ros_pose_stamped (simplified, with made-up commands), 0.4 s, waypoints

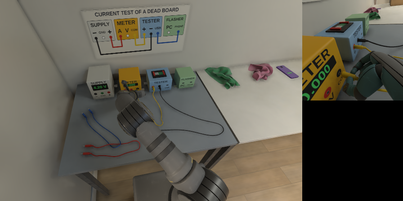R 666 107 43, 75 12 -65, 1 -99 -17, 2, tips 15 27 90, 16 47 91, 6 37 54. Base. Camera 16 145 706, 64 -12 -75, -18 -98 0
pose: {position: {x: 0.6657, y: 0.1066, z: 0.0426}, orientation: {x: -0.907, y: 0.029, z: -0.413, w: 0.080}}
gripper: {position: 0.0021}
thumb: {thumb_x: 0.0154, thumb_y: 0.0275, thumb_z: 0.0898}
index: {index_x: 0.0156, index_y: 0.0470, index_z: 0.0909}
middle: {middle_x: 0.0057, middle_y: 0.0375, middle_z: 0.0536}
base: {forward: 0.0000, left: 0.0000, turn_left: 0.000}

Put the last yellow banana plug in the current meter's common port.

pose: {position: {x: 0.6750, y: 0.1062, z: 0.0441}, orientation: {x: -0.909, y: 0.030, z: -0.408, w: 0.080}}
gripper: {position: 0.0000}
thumb: {thumb_x: 0.0184, thumb_y: 0.0505, thumb_z: 0.0758}
index: {index_x: 0.0205, index_y: 0.0260, index_z: 0.0749}
middle: {middle_x: 0.0056, middle_y: 0.0384, middle_z: 0.0529}
base: {forward: -0.0001, left: 0.0001, turn_left: 0.000}
